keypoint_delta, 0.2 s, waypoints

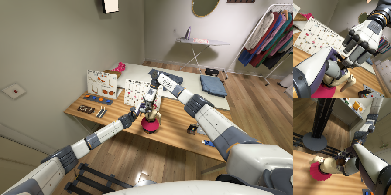R 33 562 462, 0 100 0, -54 0 -84, 20, tips 16 28 124, 24 63 125, 6 64 125, -10 40 63, -21 40 57. L 25 592 461, 91 35 21, 23 0 -97, 19, tips 15 -24 124, 15 -70 125, 6 -45 63, -10 -43 56, -22 -42 51. Base. Head -8 46. Camera 894, 0 72 70, 100 0 0

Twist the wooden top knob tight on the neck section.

R499500500495500485504500515t502529489i498486495m500485494r500500498l500501499 L500500500496501516503501486t502468488i505532488m500501500r500500500l501501501 B500500500
